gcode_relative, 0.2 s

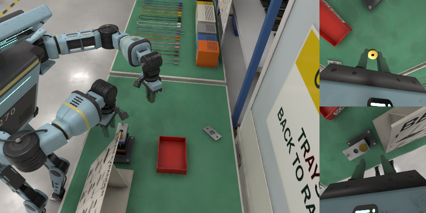R 488 66 205, 0 -1 -100, -1 -100 1, 44. L 570 323 183, 0 -1 -100, -80 60 -1, 25. Base. Camera 874 -534 1041, -20 68 -71, 95 32 4

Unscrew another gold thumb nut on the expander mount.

T1 G91 G1 X22.3 Y16.4 Z-8.0
T2 G91 G1 X9.6 Y23.5 Z-32.6 A-0.3 B0.2 C-13.7 S21.4
